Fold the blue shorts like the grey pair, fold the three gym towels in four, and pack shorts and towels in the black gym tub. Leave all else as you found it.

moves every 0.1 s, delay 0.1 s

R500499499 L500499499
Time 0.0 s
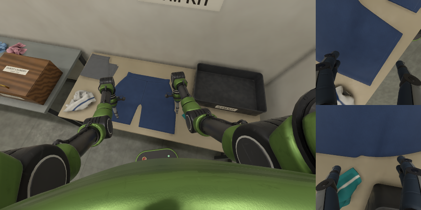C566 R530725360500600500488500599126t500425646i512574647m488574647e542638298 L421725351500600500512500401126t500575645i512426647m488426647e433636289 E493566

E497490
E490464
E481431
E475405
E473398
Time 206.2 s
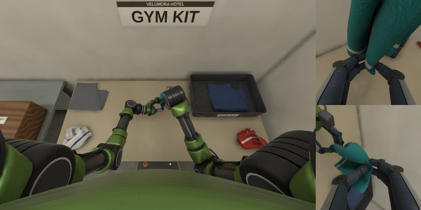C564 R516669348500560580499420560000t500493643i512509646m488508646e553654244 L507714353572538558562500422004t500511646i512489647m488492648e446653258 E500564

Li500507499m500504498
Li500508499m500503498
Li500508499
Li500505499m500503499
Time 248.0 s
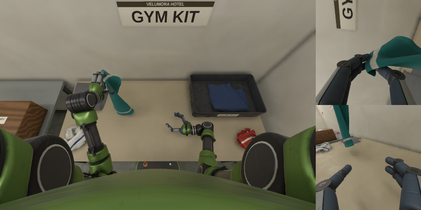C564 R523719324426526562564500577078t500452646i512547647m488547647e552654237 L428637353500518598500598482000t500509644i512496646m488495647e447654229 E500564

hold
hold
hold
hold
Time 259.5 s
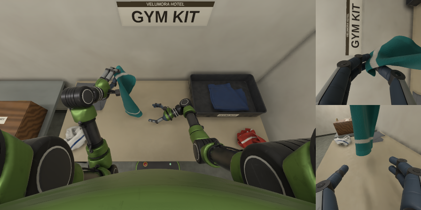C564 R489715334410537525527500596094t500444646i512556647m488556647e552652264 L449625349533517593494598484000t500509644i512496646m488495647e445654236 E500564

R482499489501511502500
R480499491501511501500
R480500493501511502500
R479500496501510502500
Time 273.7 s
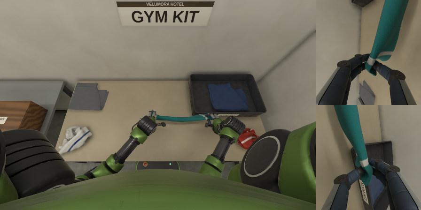C564 R584708325487565575506425566000t500493645i512506647m488506647e542652225 L492701325508561579499579439000t500509644i512497646m488495647e431652226 E500564

R515497497502500493500 L514514495497499500500
R511497498502500495500 L510510496
R507498499 L506506497
L503502498499500500500
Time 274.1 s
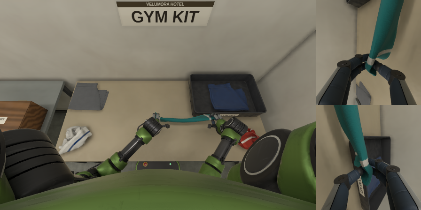C564 R589707324492564576501424564000t500493645i512506647m488506647e541652225 L496706324507564577500577436000t500509644i512497646m488495647e433653230 E500564

hold
hold
hold
hold
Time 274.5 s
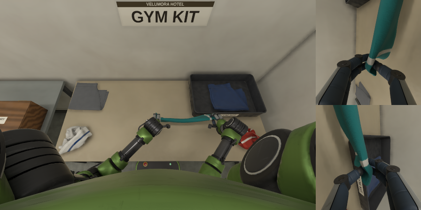C564 R590707324492564577500423564000t500493645i512506647m488506647e541652225 L497706323507564576500577436000t500509644i512497646m488495647e433653231 E500564

hold
L499500500
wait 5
R499502499 L500502499
R499504498 L500504499
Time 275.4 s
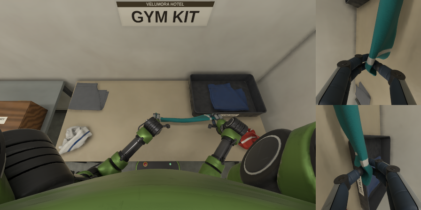C564 R589707324492564577500423564000t500493645i512506647m488506647e541652225 L497706324507564576500577436000t500509644i512497646m488495647e433653231 E500564

R499508498499500499500 L500508498
R500510498 L499510498499500500500
R500514497498500500500 L499514497
R500516496498500500500 L499517496498500499500
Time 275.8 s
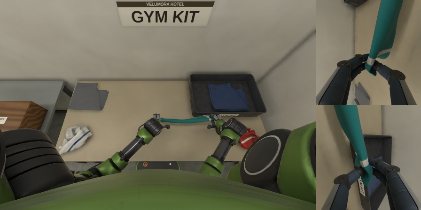C564 R589710324493565576500424565000t500493645i512506647m488506647e541652225 L497709323507565576500576435000t500509644i512497646m488495647e433653231 E500564

R500519495498500500500 L499519495498500499500
R500520494498500499500 L499521493497499500500
R500521492497500499500 L499521492
R500521491 L500522491497500500500
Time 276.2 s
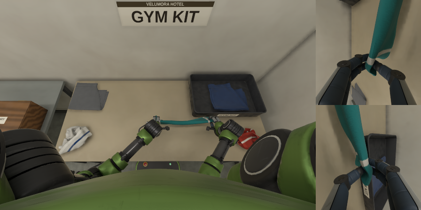C564 R589715322492566575500425566000t500493645i512506647m488506647e541652225 L497715322507566575500575434000t500510644i512497646m488495647e433653231 E500564

R499521490497500500500 L499521490
R499520489 L500521489497500499500
R500519487497500500500 L499520486
R500519485 L500519485497500500500
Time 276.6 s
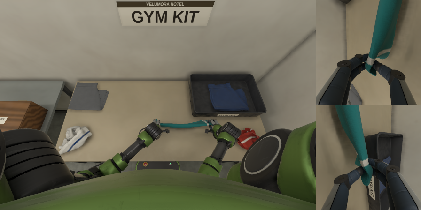C564 R589724319493569572499427569000t500493645i512506647m488506647e541652226 L497724319507568573501573431000t500510644i512497646m488495647e433653231 E500564

R500518484497500500500 L499518484497500500500
R499518483497500500500 L500518483497500500500
R500517483497500500500 L499517483497500500500
R500516482497500500500 L499517482497500500500
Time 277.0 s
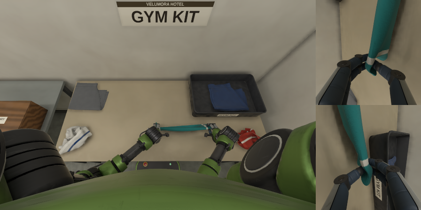C564 R590729315493571570499429571000t500493645i512506647m488506647e540652225 L497729314506570571501571429000t500510644i512497646m488495647e432653231 E500564

R500516481496500500500 L499516482496500500500
R500515481496500499500 L499516481496500500500
R500516481496500499500 L500515481496500500500
R500515481 L500515481497500499500
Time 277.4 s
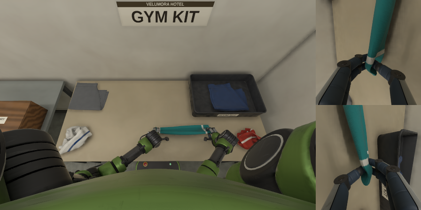C564 R590736308493574567499433574000t500493645i512506647m488506647e538651225 L497736307506573568501568426000t500510644i512497646m488495647e431653231 E500564

R500515481498500500500 L500515481497500499500
R500515481498500500500 L499516481
R500515481497500500500 L499515481497500500500
R500514481497500500500 L499515481
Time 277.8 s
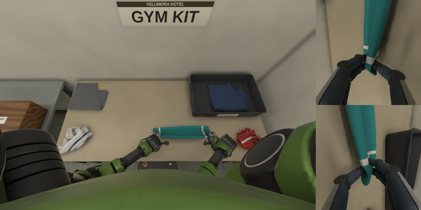C564 R590741301493576565499435576000t500493645i512506647m488506647e536651226 L497741301507575565501565424000t500510644i512497646m488495647e430653231 E500564

R500512482497500500500 L500512482497500500500
R500511483 L500511483
R500509485498500500500 L500509485497500500500
R500507487498501500500 L500507487
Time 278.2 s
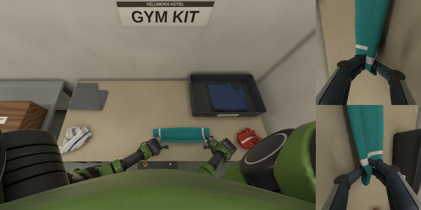C564 R590746295492577563499437578000t500493645i512506647m488506647e535651226 L497746295506577563501563423000t500510644i512497646m488495647e429653232 E500564

R500505490498500500500 L500505490
R500504492 L500504492
hold
hold
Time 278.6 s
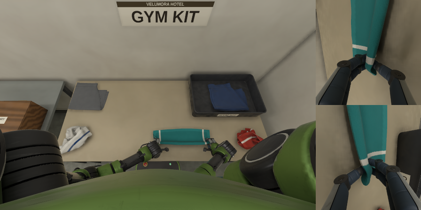C564 R590748292492579561499438579000t500493645i512506647m488506647e534651227 L497748292506578562501562422000t500510644i512497646m488495647e428653232 E500564

hold
Rt500531480i500473485 Lt500472483i500522487m500525486
Rt500521487i500483490m500485491 Lt500481489i500513492m500515491
Rt500499497i500503497m500504497 Lt500500498i500494499m500496498
Rt500484500i500517499m500517500 Lt500514501i500480501m500482500
Rt500480501i500519500m500519501 Lt500517502i500479501m500480501
Rt500481502i500518501m500518501 Lt500517502i500481501m500481501
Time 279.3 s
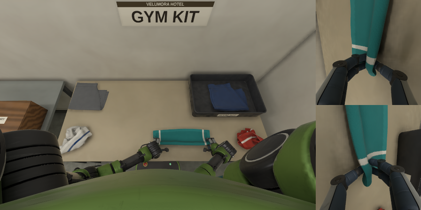C564 R590748292493579561499438579011t500485644i512514646m488514646e533651227 L497748291506578562501562422012t500516644i512487646m488486646e428653232 E500564

Rt500492500i500508500m500508500 Lt500507501i500492500m500492500
Rt500499500i500502500m500502500 Li500498500m500499500
Rm500499500 Lt500499500
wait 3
R502500496 L497500496
R506500491 L493499492
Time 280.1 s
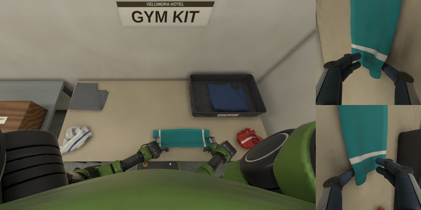C564 R590748292493579561499438579034t500474645i512525646m488525647e533651227 L497748291506578562501562422034t500526645i512475647m488476647e428653232 E500564

R512499486 L487499486
R517497484 L482497483499501500500
R524492484 L477492483
R528486485 L473486485
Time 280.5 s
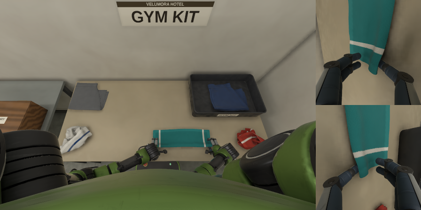C564 R593748288492578562499438579034t500474645i512525647m488525647e532651230 L494748288506578562501562421034t500526645i512475647m488476647e424652230 E500564

R526480489499501500500 L471480489
R519477493 L470476493
R510477497497500500500 L470475497
R504478499497500500500 L469475500499500500500
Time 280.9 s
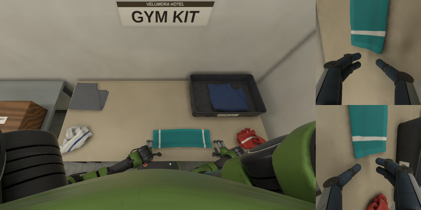C564 R602742284493579561500439579034t500474645i512525647m488525647e534652234 L484742283507579561500561421034t500526645i512475647m488476647e414648224 E500564

R501479501496500500500 L469476502
R500480501497500500500 L469476503499499500500
R501481502496500500500 L469476504499499500500
R501482503497500500500 L469477506
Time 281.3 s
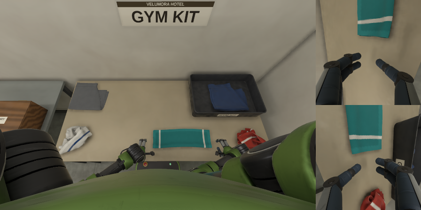C564 R603735284493581558500442581033t500474645i512525647m488525647e533651233 L474733284507580560500560420034t500526645i512475647m488476647e411643212 E500564

R501483505497500500500 L468477508499500501500
R500485507497500500500 L468478510499500501500
R501486508496500500500 L468478512
R501487510496500500500 L468479514499500500500
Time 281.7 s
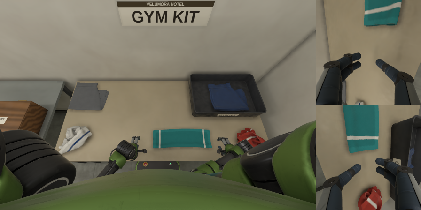C564 R603729286493583555500445584033t500474645i512525647m488525647e533651231 L463725286507581558500559419034t500526645i512475647m488476647e419640198 E500564

R501489511497500500500 L470481516
R500492511497500500500 L474484515499500501500
R500494509 L479487513
R500495507 L484491510
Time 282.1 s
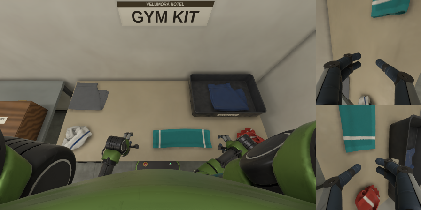C564 R603725289493586551500449586033t500474645i512525647m488525647e536652231 L453719291508581557500558418034t500526645i512475647m488476647e437640192 E500564

L490495506
hold
hold
hold
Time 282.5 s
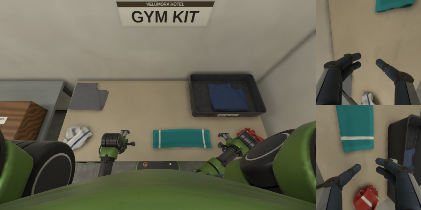C564 R603724291493586550500450587033t500474645i512525647m488525647e537652230 L448716294507582557500557418034t500526645i512475647m488476647e443641192 E500564

R500500500
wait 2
L501500500
R499500501 L501500501
hold
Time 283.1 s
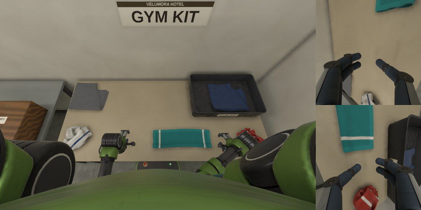C564 R603724291493586550500450586033t500474645i512525647m488525647e537652231 L448716294507582557500557418034t500526645i512475647m488476647e443641192 E500564

hold
R500500500
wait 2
B496500500
B484501500
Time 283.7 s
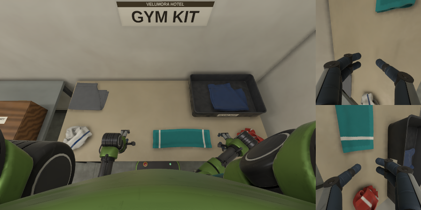C564 R603724291493586550500450586033t500474645i512525647m488525647e537652231 L449717294507582557500557418034t500526645i512475647m488476647e442641193 E500564

B469502500
B456503500
B451504500
B454504500
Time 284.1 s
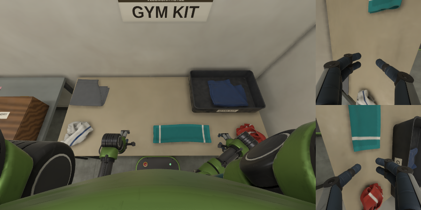C564 R606724290494586550501450587033t500474645i512525647m488525647e538652233 L451717296507582557499557418034t500526645i512475647m488476647e443640196 E500564

B465503500
B482501500
hold
hold
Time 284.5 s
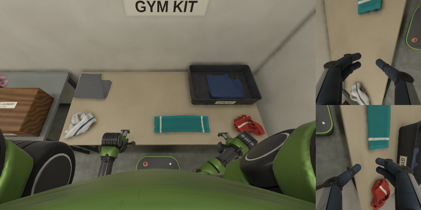C564 R602723298494586551500449586033t500474645i512525647m488525647e536652240 L447715300507581558500558419034t500526645i512475647m488476647e442640202 E500564

hold
hold
hold
hold
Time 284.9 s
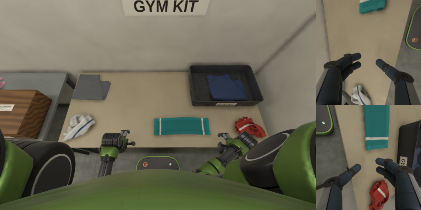C564 R603724295493587550500450587033t500474645i512525647m488525647e537651233 L448716298507582557500557418034t500526645i512475647m488476647e442640195 E500564

R499499496500500500500
R500500501
L500501503
hold
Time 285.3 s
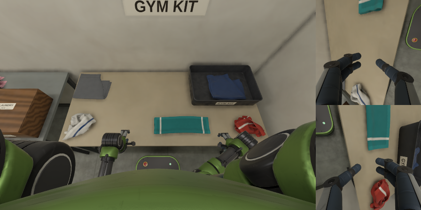C564 R603723295494586550500450586033t500474645i512525647m488525647e536651236 L448715299507582557500558418034t500526645i512475647m488476647e442639199 E500564

hold
hold
R496498501500498500500t500496500i500504500m500503500
R492498504500496499500
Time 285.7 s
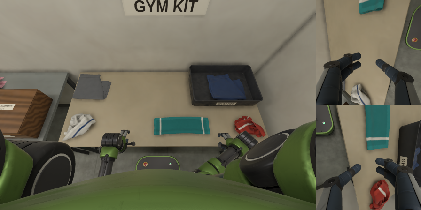C564 R604720300494586550500450587034t500474645i512525647m488525647e537648240 L449713304507582557499557418034t500526645i512475647m488476647e442637203 E500564

R486497509499493499500i500503500m500503500
R482497512498491499500
R477496516498489498500
R472496518498487498500
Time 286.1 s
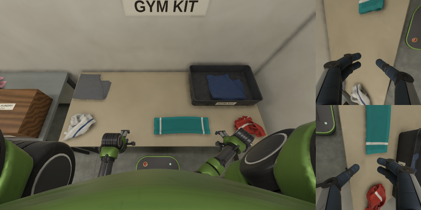C564 R598722298490587548492451587041t500470645i512528647m488528647e536651233 L448715298507582557500557418034t500526645i512475647m488476647e442639197 E500564

R467496520498484497500
R462496522497482498500
R459496523497480497500
R458497523497480497500
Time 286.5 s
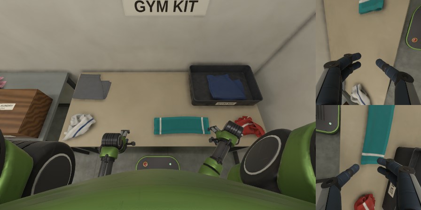C564 R586720305485589542474455585041t500470645i512528647m488528647e539650228 L448715298507582557500557418034t500526645i512475647m488476647e442639197 E500564

R458498522497480497500
R458499521497480498500
R458499519497480498500
R458499517497479498500
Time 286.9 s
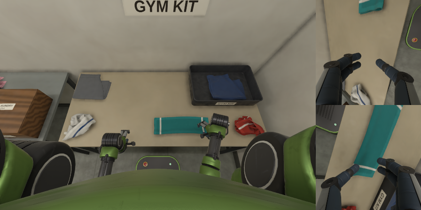C564 R572720312479592534453460579041t500470645i512528647m488528647e546651226 L448715298507582557500557418034t500526645i512475647m488476647e442639197 E500564

R457500515497480496500
R457501514497480495500
R456503514497480494500
R456504513496480494500
